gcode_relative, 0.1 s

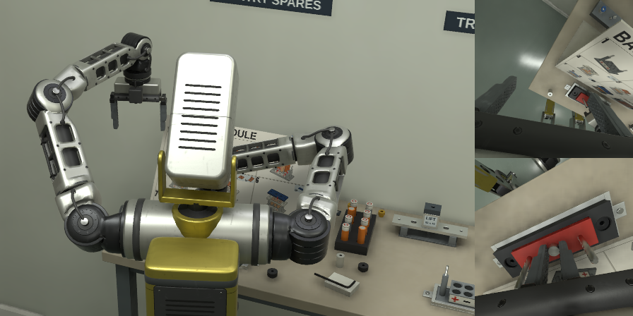R 336 -13 49, 1 0 -100, 50 87 0, 17. L 487 188 283, 0 0 -100, 0 -100 0, 110. Base. Camera -1213 -106 1078, 89 2 -46, 4 -100 3

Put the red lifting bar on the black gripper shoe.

T1 G91 G1 X0.1 Y0.0 Z-3.0 A0.0 B0.0 C0.0 S0.1
